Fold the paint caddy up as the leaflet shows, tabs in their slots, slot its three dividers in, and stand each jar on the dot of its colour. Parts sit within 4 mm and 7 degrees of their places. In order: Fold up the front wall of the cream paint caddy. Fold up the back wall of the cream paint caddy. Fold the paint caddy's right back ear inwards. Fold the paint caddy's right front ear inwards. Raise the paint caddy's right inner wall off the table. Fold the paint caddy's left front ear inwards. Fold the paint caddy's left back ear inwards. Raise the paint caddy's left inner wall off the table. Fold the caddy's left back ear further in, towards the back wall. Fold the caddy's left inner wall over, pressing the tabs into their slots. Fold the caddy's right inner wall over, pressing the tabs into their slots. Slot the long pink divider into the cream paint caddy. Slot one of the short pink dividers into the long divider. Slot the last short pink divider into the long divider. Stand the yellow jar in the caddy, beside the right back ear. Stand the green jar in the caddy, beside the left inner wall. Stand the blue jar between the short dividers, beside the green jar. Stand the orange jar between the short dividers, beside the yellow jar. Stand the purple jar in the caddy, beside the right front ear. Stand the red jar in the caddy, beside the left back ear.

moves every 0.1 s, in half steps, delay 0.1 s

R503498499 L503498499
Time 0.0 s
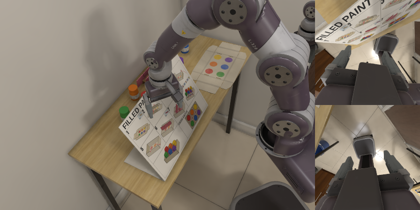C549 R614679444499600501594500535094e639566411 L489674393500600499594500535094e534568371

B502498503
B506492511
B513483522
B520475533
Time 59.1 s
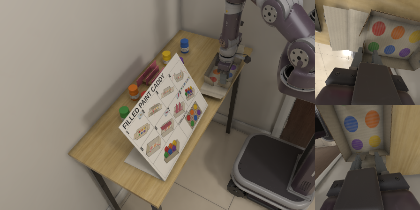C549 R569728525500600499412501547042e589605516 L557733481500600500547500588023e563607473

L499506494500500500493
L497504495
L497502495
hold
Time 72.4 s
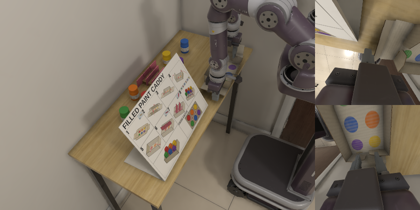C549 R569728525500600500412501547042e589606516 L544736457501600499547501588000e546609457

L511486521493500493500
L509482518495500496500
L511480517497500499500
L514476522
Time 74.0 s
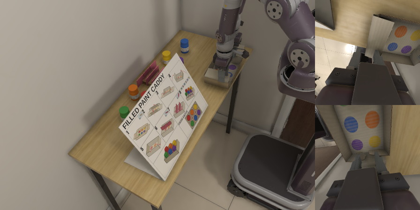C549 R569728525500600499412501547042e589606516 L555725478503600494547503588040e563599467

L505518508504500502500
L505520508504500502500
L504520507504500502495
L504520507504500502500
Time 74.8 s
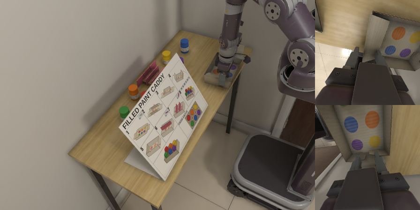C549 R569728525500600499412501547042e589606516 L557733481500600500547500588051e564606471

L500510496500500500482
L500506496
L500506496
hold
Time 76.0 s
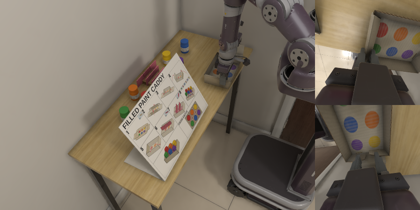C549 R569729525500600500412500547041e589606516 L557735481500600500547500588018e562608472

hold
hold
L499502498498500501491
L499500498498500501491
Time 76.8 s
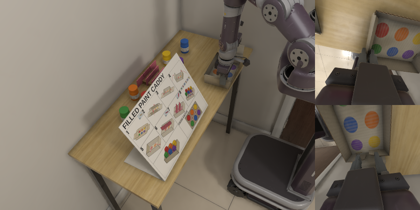C549 R569729525500600500412500547041e589605516 L556735480500600501547500588011e562608472

L500496500498500501495
R505506497
R503500498 L500498500500500500500
R502480496
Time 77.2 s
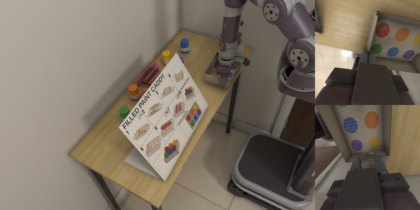C549 R569728525500600500412500547042e589605516 L556735480500600500547501588007e563608471

R496462493497500499504
R469464477488500503500 L502498499
R437482457476502508507
R418496445471502511500
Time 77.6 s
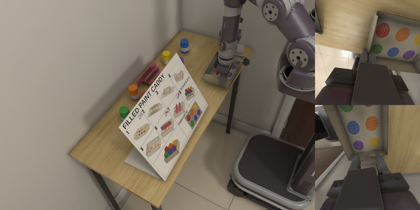C549 R564722522499600493412502548052e589602515 L556735480500600500547500588006e563608471

R412502442470502512503
R411502440470502512500
R415502440471502514500
R424506434476500510500
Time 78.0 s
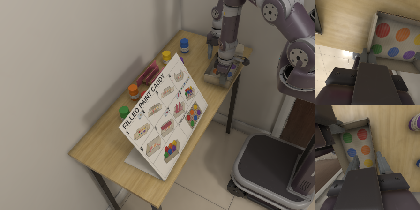C549 R548723511492596475412505548054e586608513 L556735480500600500547500588006e563608471

R435510430484500508500
R451512434
R469510446497500502503
R485506469
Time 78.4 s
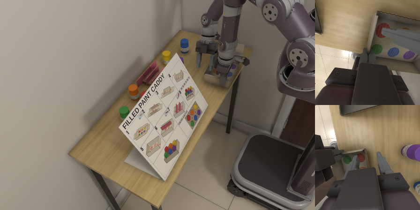C549 R533725496487592463412507547054e580617506 L556735480500600500547500588006e563608471

hold
hold
R502498499
hold
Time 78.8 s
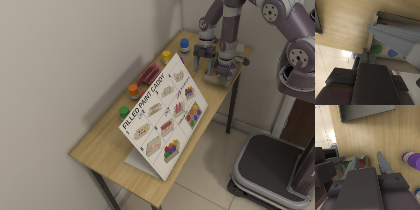C549 R531726493487592463412507547057e580618506 L556735480500600500547500588006e562608471

hold
hold
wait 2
R503498498 L503498498
hold
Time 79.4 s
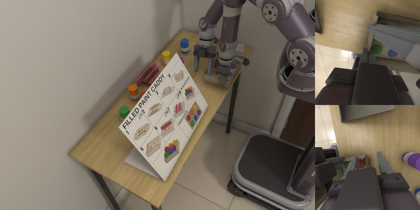C549 R531725493487592463412507547057e580618506 L556735480500600500547500588006e562608471

L503498498500500500490
hold
hold
hold
hold
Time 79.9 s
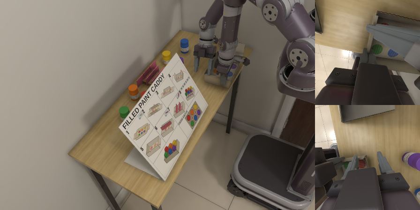C549 R532725493487592463412507547057e580617505 L556735480500600500547500588005e563608471

R502504503501500502500 L502498499500500500508
R503510505502500503500
R504512502 L502500499
R503510501 L502502499
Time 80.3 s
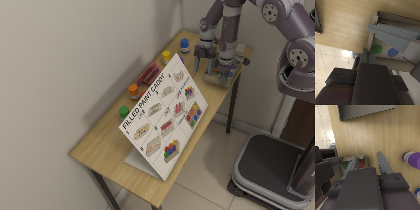C549 R532727494486592463412505547057e580618506 L556735480500600499547501588006e563607471

R503514501 L502502499
R503518501 L502504499
R502522499
R500526500 L499506498
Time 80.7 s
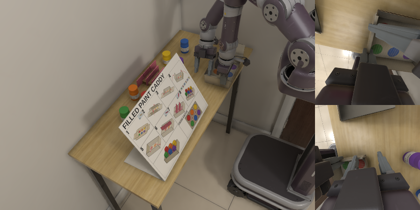C549 R532727494486592462412506547058e580619506 L557735480500600499547501588006e562608472

R501530502504500502497 L500508500
R503534501 L500510500
R498536501 L500512500
R498538501 L499514498
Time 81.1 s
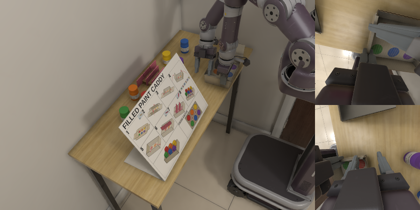C549 R532728494486591461412507547056e579621507 L557735480500600500547501588006e562609472

R498540501507500503500 L499516498
L499518498
R500540500 L499518498
L499518498500500500508
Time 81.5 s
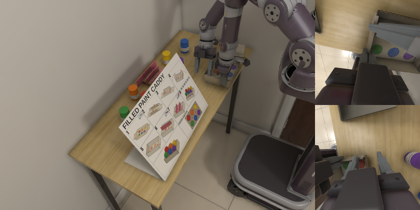C549 R532728494487591460412508547056e579622507 L557735480499600500547501588007e562609472

hold
hold
hold
hold
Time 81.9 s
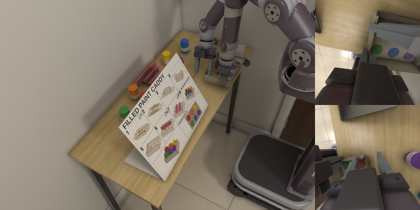C549 R532728494487591460412508547056e579622507 L557736480499600500547500588007e562609472

hold
hold
hold
hold
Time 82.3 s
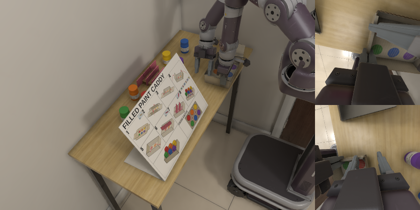C549 R532728494487591460412508547056e579622507 L557736480499600500547500588007e562609471

hold
hold
hold
hold
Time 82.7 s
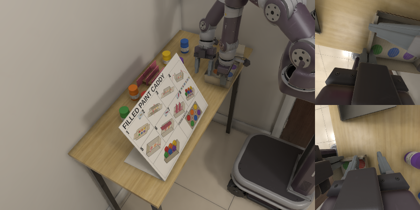C549 R532728494487591460412508547056e579622507 L557736480499600500547500588007e562609471

hold
hold
hold
hold
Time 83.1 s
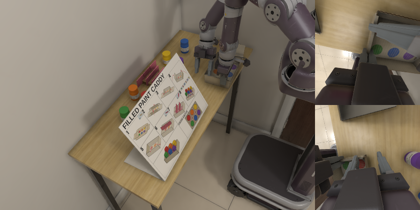C549 R532728494487591460412508547056e579622507 L557736480499600500547500588007e562609471

hold
hold
hold
R499520498 L501508497500500500510
